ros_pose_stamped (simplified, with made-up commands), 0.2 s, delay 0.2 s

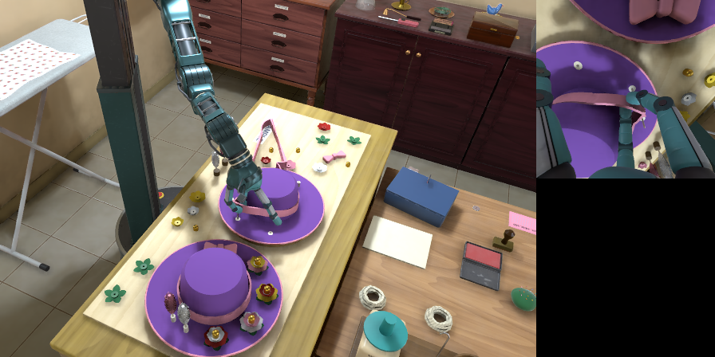R 279 -593 83, -2 -3 -100, -78 62 0, 71, tips 0 -113 136, 9 5 151, -8 4 151. Base. Camera 211 -1465 1001, 11 73 -68, 99 -10 5
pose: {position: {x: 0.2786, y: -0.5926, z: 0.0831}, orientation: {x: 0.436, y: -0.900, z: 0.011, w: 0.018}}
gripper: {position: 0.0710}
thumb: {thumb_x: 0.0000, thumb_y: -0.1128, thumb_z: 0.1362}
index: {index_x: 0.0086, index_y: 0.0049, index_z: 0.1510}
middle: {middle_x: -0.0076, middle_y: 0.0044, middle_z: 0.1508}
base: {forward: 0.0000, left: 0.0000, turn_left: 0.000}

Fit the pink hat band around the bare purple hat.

pose: {position: {x: 0.2711, y: -0.5756, z: 0.0679}, orientation: {x: 0.373, y: -0.928, z: -0.012, w: -0.020}}
gripper: {position: 0.0556}
thumb: {thumb_x: 0.0000, thumb_y: -0.1129, thumb_z: 0.1360}
index: {index_x: -0.0009, index_y: -0.0007, index_z: 0.1457}
middle: {middle_x: 0.0007, middle_y: -0.0008, middle_z: 0.1452}
